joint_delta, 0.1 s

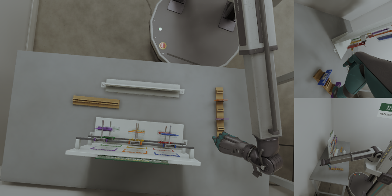R joints -30 76 271 -34 -107 90, 647 229 839, -43 -17 -89, 34 -94 1, 40, tips 15 7 122, 15 88 122, 6 36 87, -8 31 78, -18 32 71. Torso joints 702. Base. Camera 714 -91 2066, -9 -3 -99, -34 94 0

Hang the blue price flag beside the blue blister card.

R496488515508493497501t500500500i500500500m500500500r499500500l500501500 B500500500
